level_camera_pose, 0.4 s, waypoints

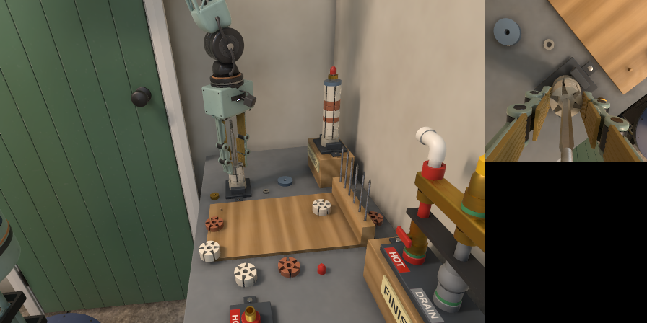R -61 435 833, -1 100 0, -71 -1 -70, 46. Base. Camera 534, -4 46 89, 100 9 0
R485609458499600500429499430046 B500500500

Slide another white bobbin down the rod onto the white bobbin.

R485609458500600500428500431064
